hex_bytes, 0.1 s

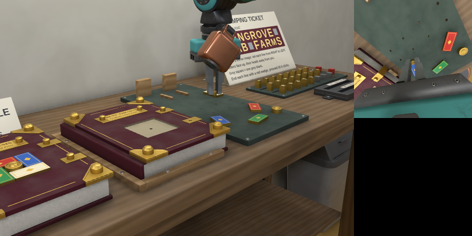R 89 248 939, 1 100 1, 97 -1 24, 11. Base. Camera 315, 0 32 95, 100 1 0

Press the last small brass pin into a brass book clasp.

6EB7257DE800800800FF6800800800
